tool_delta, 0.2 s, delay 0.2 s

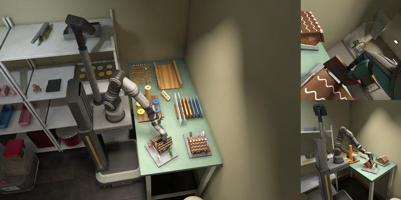R 76 1258 705, 13 90 -42, 45 -43 -78, 0, tips 13 31 104, 13 47 105, 6 37 54. Base. Camera 2243, -1 77 64, 100 1 0

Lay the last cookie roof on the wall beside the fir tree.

R500497505t501508497i501492497m500500500
